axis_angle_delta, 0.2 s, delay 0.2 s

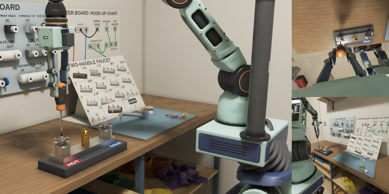R 417 438 255, 0 0 -100, 12 -99 0, 31. Base. Camera -403 1182 467, 55 -81 -21, -82 -57 1

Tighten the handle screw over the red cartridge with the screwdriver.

position: -0.1 0.0 -0.5; rotation: 0.00 0.00 -1.00 42.0; gripper: 0.0
base: 0.0 0.0 0.0
